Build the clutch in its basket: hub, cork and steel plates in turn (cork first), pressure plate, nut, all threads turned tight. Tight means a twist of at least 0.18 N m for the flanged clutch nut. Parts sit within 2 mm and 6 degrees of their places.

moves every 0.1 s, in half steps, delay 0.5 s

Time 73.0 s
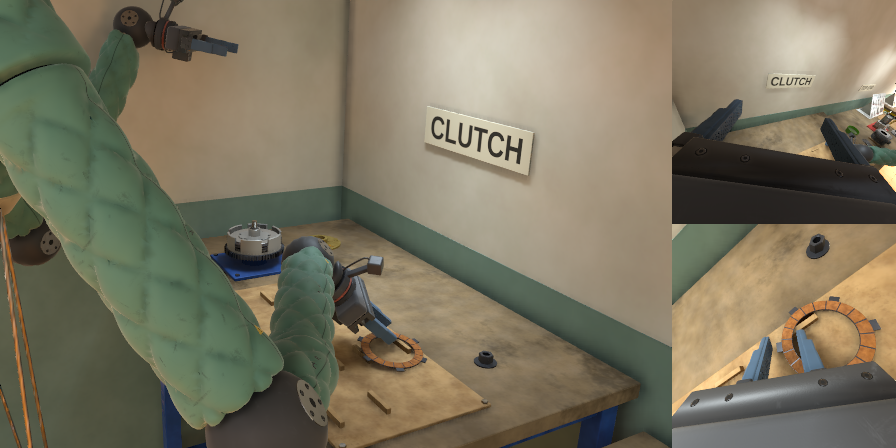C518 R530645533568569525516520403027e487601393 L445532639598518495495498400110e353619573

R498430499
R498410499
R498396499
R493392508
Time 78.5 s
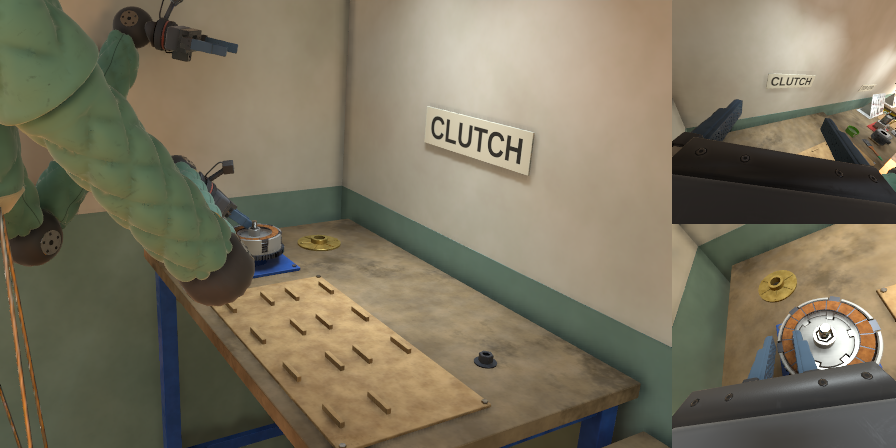C518 R454630637566562543549509413032e458600494 L445532639598518495495498400110e353619572

R521432512500490500525
R543450525497478498500
R563484539494468499507e547468507
R574514548493464500500
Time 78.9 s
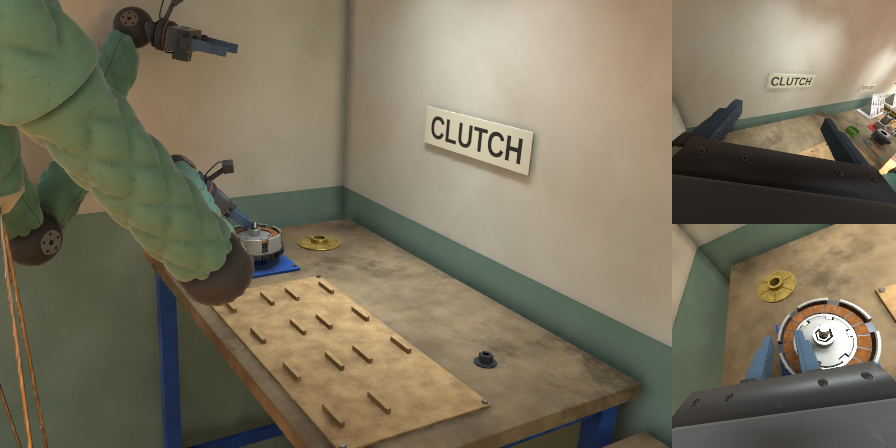C518 R454629637566562543549509413030e458600494 L445532639598518495495498400110e353619572

R574532548493462500500
R574544548494460499500
R572554547494462499500
R571554544495464501500
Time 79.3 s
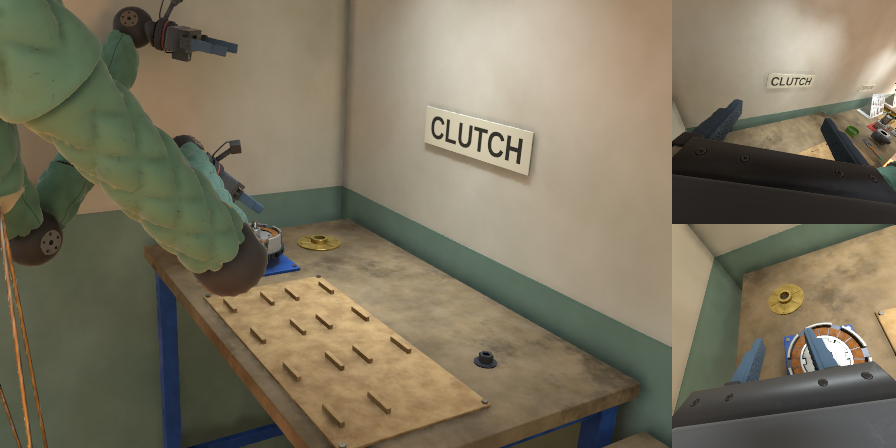C518 R458619641562562548556507418055e465595495 L444532639598518495495498400110e353619572

R570552543495464501500
R562538537496474500500
R552524530498484499500
R537510520500492500500
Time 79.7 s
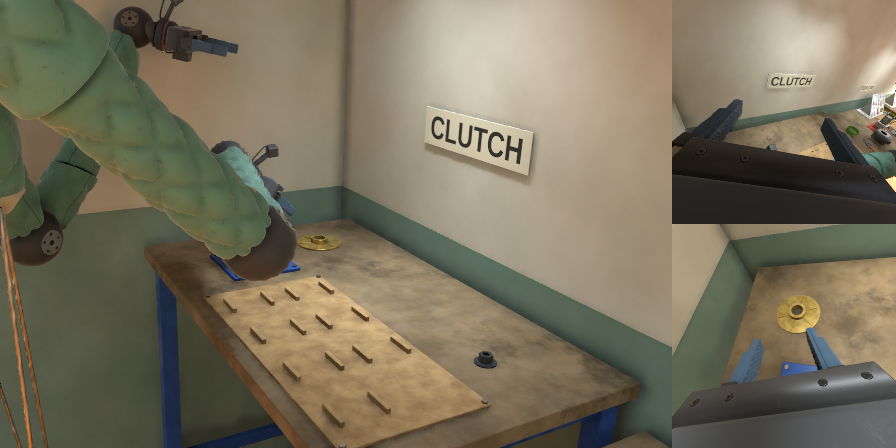C518 R474625652548565559576503436060e475589495 L445532639598518495495498400110e353619572

R524502510
R510496503
hold
hold
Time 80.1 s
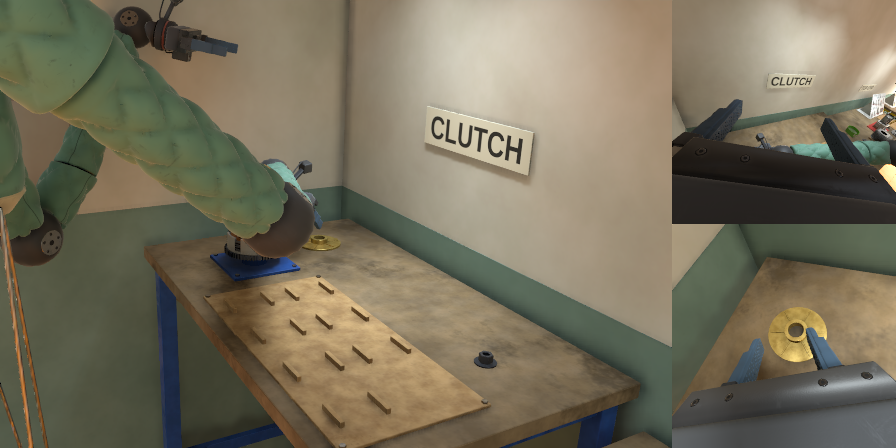C518 R490637662532568566590500456060e480579501 L445532639598518495495498400110e353619572

hold
hold
hold
R497496498
